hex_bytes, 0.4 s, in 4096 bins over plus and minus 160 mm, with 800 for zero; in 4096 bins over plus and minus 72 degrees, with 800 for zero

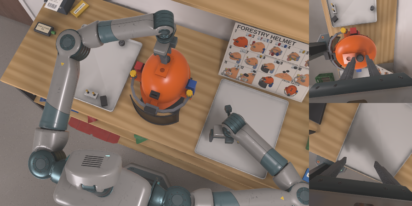R 225 1559 344, 0 100 0, 100 0 -7, 111. L -26 1322 645, 1 100 0, 34 0 94, 40. Base. Camera 1657, -5 95 32, 100 6 0

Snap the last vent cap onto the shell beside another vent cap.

800800800800800800220BB19F18848137EB580A4C800800800
